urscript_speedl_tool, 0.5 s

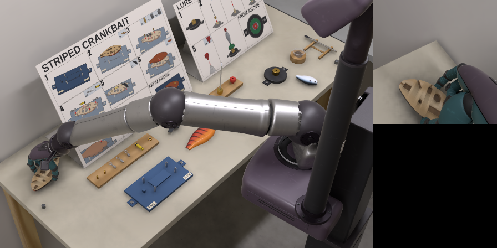R -425 1389 1141, 0 100 -1, -92 0 39, 33, tips 15 14 124, 15 81 125, 6 44 64, -10 41 58, -21 40 52. Base. Camera 1408, 0 71 70, 100 -1 0

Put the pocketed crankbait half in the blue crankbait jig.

speedl(in_tool([-0.003, -0.049, -0.071, 0.01, -0.01, -0.65]), a=5)
rq_move(205)
set_thumb([0.000, 0.000, 0.000])
set_index([0.000, 0.000, 0.000])
set_middle([0.000, 0.002, -0.001])
set_ring([0.000, 0.001, -0.002])
set_little([-0.001, 0.002, -0.001])
set_base([0.000, 0.000, 0.000])
